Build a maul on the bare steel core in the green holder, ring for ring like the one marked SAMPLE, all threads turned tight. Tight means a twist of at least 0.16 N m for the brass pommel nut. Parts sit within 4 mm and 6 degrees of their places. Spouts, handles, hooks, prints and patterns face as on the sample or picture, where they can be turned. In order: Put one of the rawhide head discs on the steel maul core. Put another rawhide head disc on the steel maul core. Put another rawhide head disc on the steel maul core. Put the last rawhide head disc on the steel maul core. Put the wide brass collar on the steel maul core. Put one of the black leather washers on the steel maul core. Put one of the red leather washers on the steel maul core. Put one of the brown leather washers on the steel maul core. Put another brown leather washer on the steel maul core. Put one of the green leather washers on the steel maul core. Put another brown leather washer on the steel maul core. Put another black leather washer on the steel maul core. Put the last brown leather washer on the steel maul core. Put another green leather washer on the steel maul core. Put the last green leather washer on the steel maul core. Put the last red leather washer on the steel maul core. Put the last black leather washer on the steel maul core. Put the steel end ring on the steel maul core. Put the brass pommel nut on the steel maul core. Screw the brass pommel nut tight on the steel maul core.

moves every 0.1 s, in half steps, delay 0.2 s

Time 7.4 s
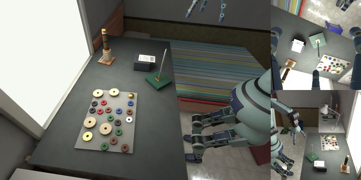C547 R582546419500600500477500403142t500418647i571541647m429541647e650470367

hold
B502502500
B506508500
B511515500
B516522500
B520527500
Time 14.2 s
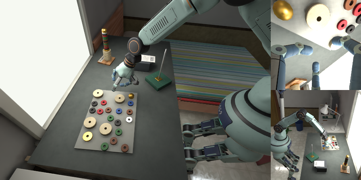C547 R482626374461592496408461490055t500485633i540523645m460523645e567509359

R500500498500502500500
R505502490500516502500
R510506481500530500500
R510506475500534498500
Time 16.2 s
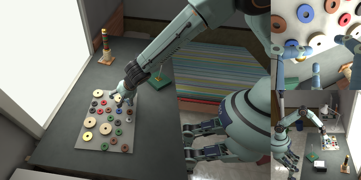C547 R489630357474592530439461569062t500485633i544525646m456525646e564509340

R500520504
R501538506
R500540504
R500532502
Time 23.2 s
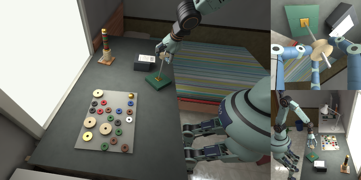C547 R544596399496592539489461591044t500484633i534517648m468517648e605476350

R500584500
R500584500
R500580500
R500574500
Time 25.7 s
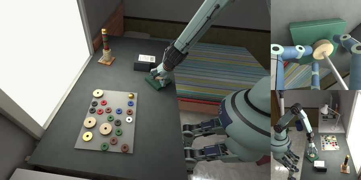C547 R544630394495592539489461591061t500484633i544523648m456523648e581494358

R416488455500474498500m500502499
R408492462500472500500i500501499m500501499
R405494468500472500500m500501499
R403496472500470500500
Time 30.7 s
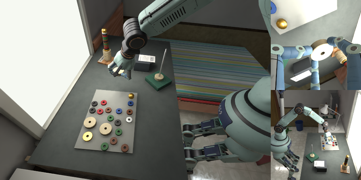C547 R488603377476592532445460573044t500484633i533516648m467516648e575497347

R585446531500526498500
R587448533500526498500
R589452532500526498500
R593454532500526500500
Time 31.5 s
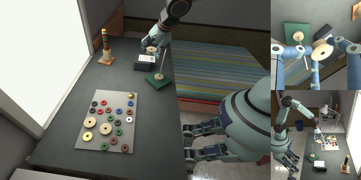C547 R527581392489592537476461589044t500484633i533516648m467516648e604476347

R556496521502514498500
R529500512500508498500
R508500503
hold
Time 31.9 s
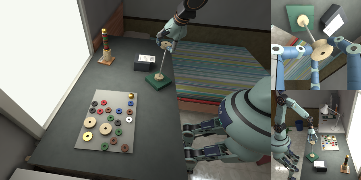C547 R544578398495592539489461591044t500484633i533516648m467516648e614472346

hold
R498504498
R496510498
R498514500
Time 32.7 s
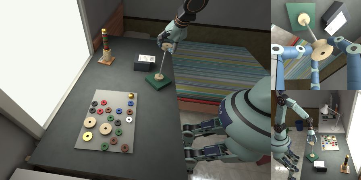C547 R545580399496592539490461592044t500484633i533516648m467516648e613473346

R500542500
R500560500
R500574500
R498584500
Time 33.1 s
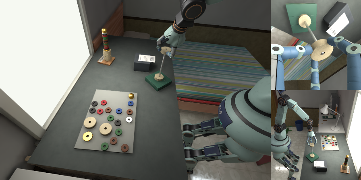C547 R545587399496592539490461592044t500484633i533516648m467516648e609474348

R500588500
R500588500
R500590500
R500582500502500502500
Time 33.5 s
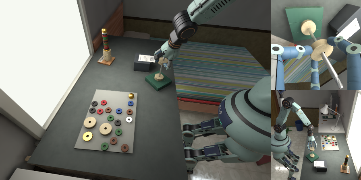C547 R544604399496592539490461592044t500484633i533516648m467516648e598480352

R500572500
R500556500
R500536500
R500518500
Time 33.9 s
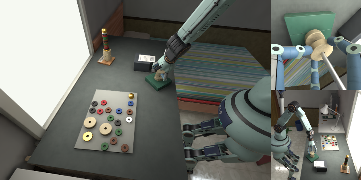C547 R545623398496592539490461591044t500484633i533516648m466516648e586489357

hold
hold
Ri510506500m490506500
Ri514508500m486508500
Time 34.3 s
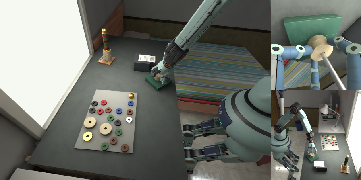C547 R545628398495592539490461591044t500484633i533516648m467516648e582492358

Ri515509501m485509501
Ri510507499m490507499
Ri501503498m499503498
Ri497501498m503501498
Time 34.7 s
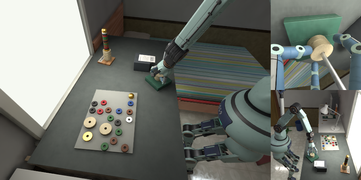C547 R545628398495592539490461591064t500484633i546524649m453524649e582492358

Rm504500499
hold
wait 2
R499490484
R495480464
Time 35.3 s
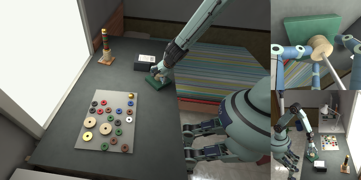C547 R545628398495592539490461591063t500484633i544525647m456526647e582492358

R481478443500496500500
R466482431500492498500
R447486424500490498500
R433490425498488500500
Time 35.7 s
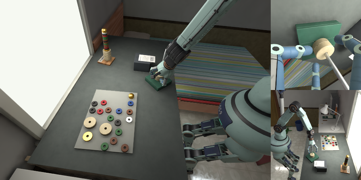C547 R542624389495592539488460591063t500484633i544525647m456525647e584490354

R428496428498486500500
R424500432500486500500
R420500435500486500500
R420500437498486500500
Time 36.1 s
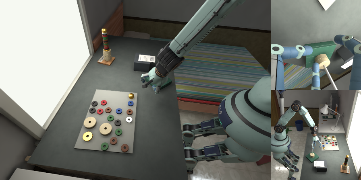C547 R528622373492592539479461589063t500484633i544525647m456525647e581491346

R420502439498486502500
R419504441500486502500
R417506443500486500500
R415506443498486500500
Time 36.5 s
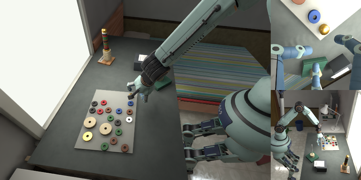C547 R510622358488592537470461587063t500484633i544525647m456525647e574497339

R417506443498486502500
R417506443500486502500
R415508443500486502500
R415510443500486502500
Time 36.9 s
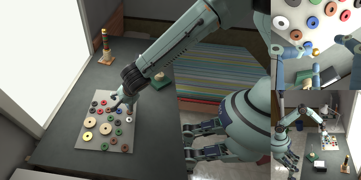C547 R491624345484592536461461583063t500484633i544525647m456525647e566506333

R417512445500486500500
R417512445498486500500
R419514447498486502500
R425516450500486502500
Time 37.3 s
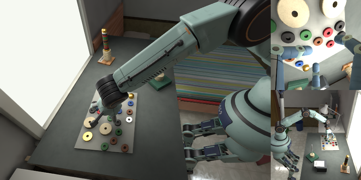C547 R473626332481592534452461579063t500484633i544525647m456525647e558520326

R440516459500490502500
R457514470500492502500
R477508484
hold
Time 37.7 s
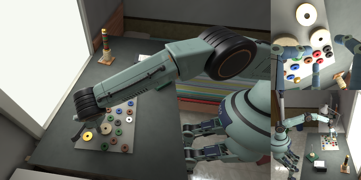C547 R458629321478592532446461575063t500484633i544525647m456526647e552539320

hold
hold
R502522500
R502542500
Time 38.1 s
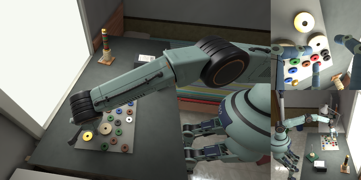C547 R457630320477592532445461574063t500484633i544525647m456525647e551544319

R500542500
R500530500
R500518500
hold
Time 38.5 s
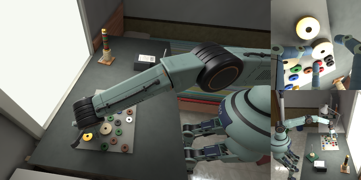C547 R457638320477592532445461574063t500484633i544525647m456526647e550548319

R500500500
hold
Ri492495500m508495500
Ri488493500m513493500
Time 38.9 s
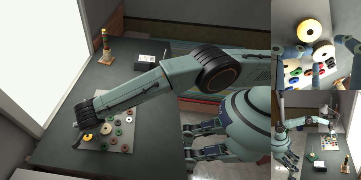C547 R457639320477592532445461574063t500484633i544525647m456526647e550550319

Ri488493500m512493500
Ri490494500m510494500
Ri492495499m508496499
Ri488494499m512494498
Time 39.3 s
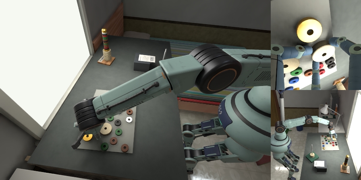C547 R457639320477592532445461574047t500484633i534519647m466519647e550550319

Ri488496499
Rm511496498
Ri489498498m511498498
Rm511499498
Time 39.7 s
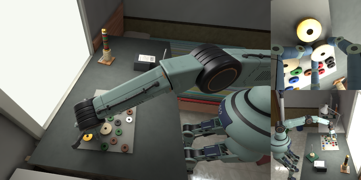C547 R457639320477592532445461574043t500484633i533516648m467515647e550550319

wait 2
R504484504
R509462507
R522440518500504500500
R537430531500508500500
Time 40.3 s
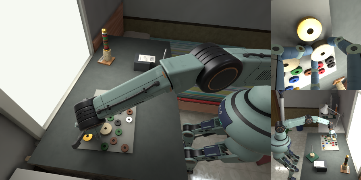C547 R457638320477592532445461574043t500484633i533516648m467515647e550548319

R552426544500512500500
R561432551500512500500
R565436557500512498500
R567440558500514498500
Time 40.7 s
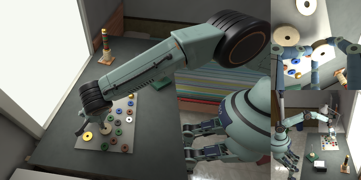C547 R465623327478592533449460577043t500484633i533516648m467515647e555528323

R567444556500514498500
R569448558500512498500
R569450560500512498500
R570450562500514498500
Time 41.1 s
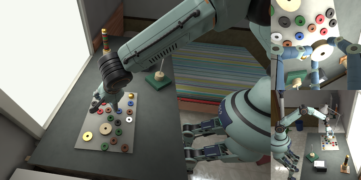C547 R479610340481592534457461581043t500484633i533516648m467515647e565508330

R569452560500514498500
R571454560502512500500
R574454564502512500500
R572456562500512498500
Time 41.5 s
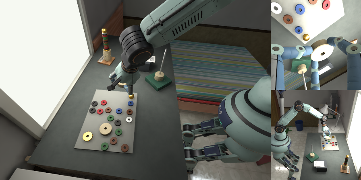C547 R494599353485592535464461585043t500484633i533516648m467515647e577494337

R572458562500514498500
R574460564500514498500
R574462564500512498500
R574462564502512498500
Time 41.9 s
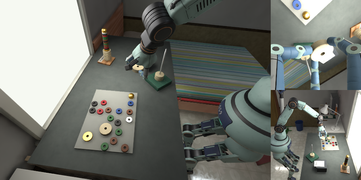C547 R510589368488592537473461588043t500484633i533516648m467515647e590483342

R574466564502512498500
R576470566500512500500
R576476566500512500500
R572482564502512498500
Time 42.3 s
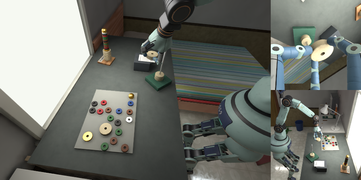C547 R527581382492592538480461590043t500484633i533516648m467515647e604476345

R559490551502510498500
R543496536502508500500
R524500520
R509500507500502498500
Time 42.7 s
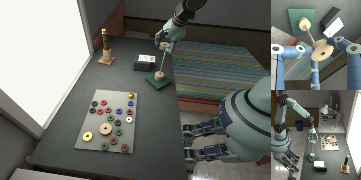C547 R542577396494592539488461591043t500484633i533516648m467515647e613473346

hold
hold
R498508498
R496514498
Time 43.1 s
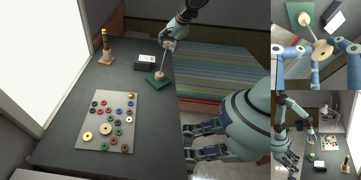C547 R545577399496592539490461592043t500484633i533516648m467515647e615472346

R496514500
R498514500
R500516500
R500518500
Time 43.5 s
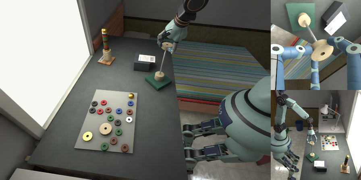C547 R544580399496592539490461591043t500484633i533516648m467515647e613473346

R500524500
R500536500
R500554500
R500568500
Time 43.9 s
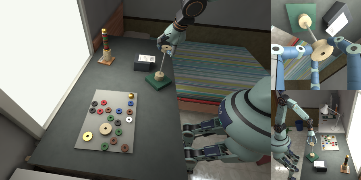C547 R544584399496592539490461592043t500484633i533516648m467515647e611474347

R500578500
R500580500
R500584500
R500584500
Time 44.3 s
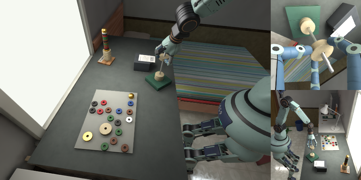C547 R544598399496592539490461592043t500484633i533516648m467515647e602478351

R500576500
R500564500
R500546500
R500532500
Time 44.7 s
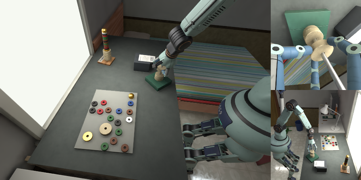C547 R544616399496592538490461592043t500484633i533516648m467515647e590485355

R500516500
hold
hold
hold
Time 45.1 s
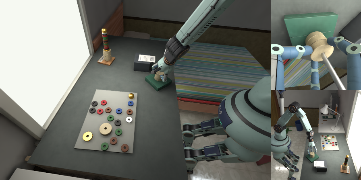C547 R544624398496592538490461592043t500484633i532516648m467516647e585490358

Ri513508500m487507500
Ri514508501m486508501
Ri516509501m484509501
Ri509506499m491506499
Ri501502498m500503498
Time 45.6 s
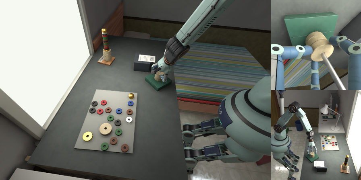C547 R544624398496592538490461592055t500484633i540521648m460520648e585490357

Ri497500498m504501498
Ri496499499
Rm502500500
Ri499500500
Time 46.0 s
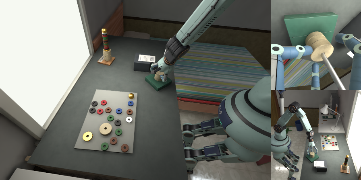C547 R544624398496592538490461592065t500484633i546525647m454525647e585490358

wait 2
R498490482
R495480462
R475476440
R453482426
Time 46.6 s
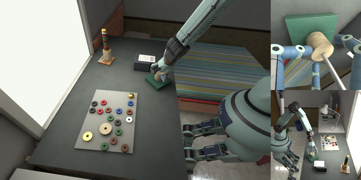C547 R544623397496592538490461592063t500484633i544525647m456525647e586489357

R435490423500500500500
R423496424
R418500429
R414502431
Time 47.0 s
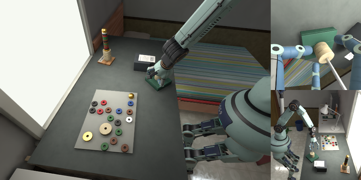C547 R535619382496592539490461591063t500484633i544525647m456525647e585488349

R414506431
R414508433
R412508433
R414508435
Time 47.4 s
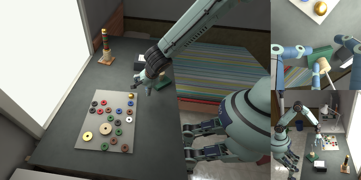C547 R517619366496592539490461591063t500484633i544525647m456525647e576495341

R416510431
R418512429
R420514429
R421514424
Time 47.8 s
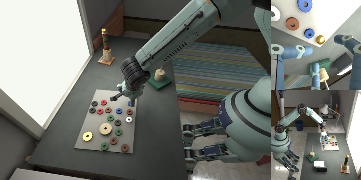C547 R498621351496592539490461591063t500484633i544525647m456525647e566506334

R427516422
R433520415
R444522412
R460522413
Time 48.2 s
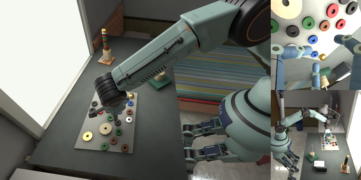C547 R482624334496592539490461591063t500484633i544525647m456525647e557522325

R480520425
R493516444
R499508470
hold
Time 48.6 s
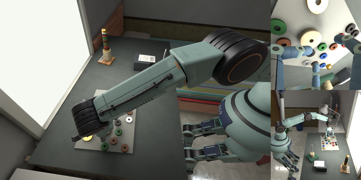C547 R473629315496592539490460591063t500484633i544525647m456525647e553540314

hold
hold
R502522502
R502542502
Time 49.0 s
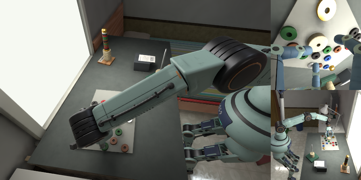C547 R473630311496592539490461591063t500484633i544525647m456525647e553541312

R500542502
R500530500
R500516500
hold
